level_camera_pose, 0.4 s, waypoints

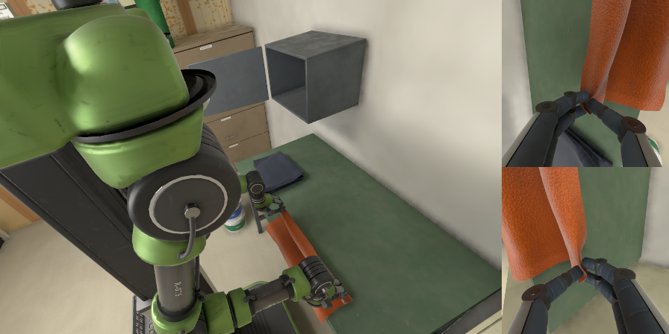R 141 839 314, 60 76 24, 71 -64 28, 0, tips 0 -11 143, 12 3 146, -12 2 146. L -14 836 693, 60 76 24, -71 65 -28, 0, tips 0 10 144, 12 -3 146, -12 -3 147. Base. Camera 935, -12 63 77, 98 18 0
R535710328560576524571436528000t500500500i500500500m500500500 L496709423560576524429565472000t500500500i500500500m500500500 B500500500

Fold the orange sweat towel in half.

R546707332551584520578445531000t500521489i500482490m500481489 L507706428551584520422555469000t500475486i500519490m500520489
